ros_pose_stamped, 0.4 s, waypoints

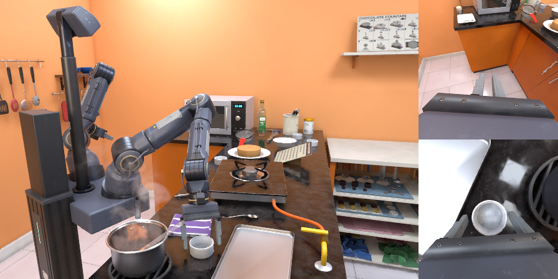R 38 -605 893, -21 -27 -94, -80 60 0, 95. L 346 398 1024, 83 11 -54, 8 -99 -7, 16. Base. Camera -585 -1184 1430, 73 64 -24, 65 -76 -1
right_pose: {position: {x: 0.0382, y: -0.6052, z: 0.8929}, orientation: {x: 0.439, y: -0.881, z: 0.077, w: 0.157}}
right_gripper: {position: 0.0945}
left_pose: {position: {x: 0.3459, y: 0.3980, z: 1.0239}, orientation: {x: -0.879, y: -0.017, z: -0.475, w: 0.051}}
left_gripper: {position: 0.0162}
base: {forward: 0.0000, left: 0.0000, turn_left: 0.000}

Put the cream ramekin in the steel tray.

right_pose: {position: {x: 0.0383, y: -0.6054, z: 0.8884}, orientation: {x: 0.439, y: -0.881, z: 0.077, w: 0.156}}
left_pose: {position: {x: 0.3458, y: 0.3979, z: 1.0238}, orientation: {x: -0.879, y: -0.017, z: -0.475, w: 0.051}}
